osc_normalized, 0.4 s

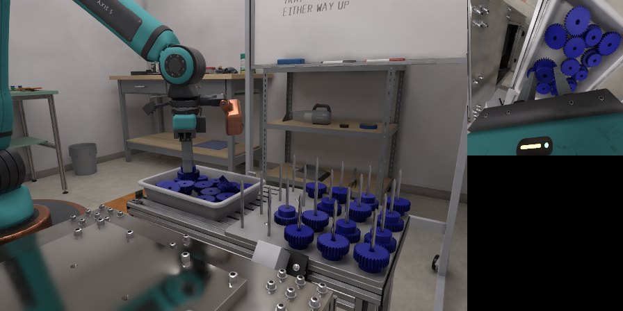R 655 38 96, 0 0 -100, -35 94 0, 34. Camera 960 -615 300, -27 93 -25, 96 28 -1

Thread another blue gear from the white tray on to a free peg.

[0.049, 0.010, 0.080, 0.000, 0.002, -0.055, 0.52]
